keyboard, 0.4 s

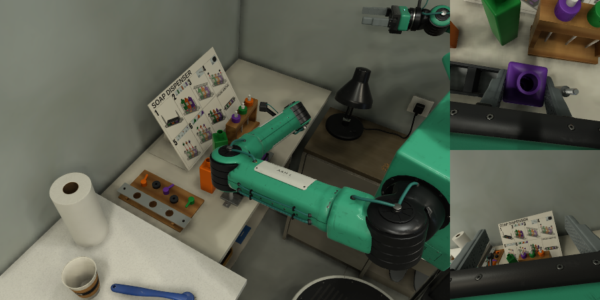R 450 606 1135, -96 7 27, 28 22 93, 110. L 132 999 977, -49 81 30, 52 0 85, 50. Base. Camera 1136, 1 74 68, 100 -1 0

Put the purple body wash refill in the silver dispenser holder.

L> f10 s1 x10
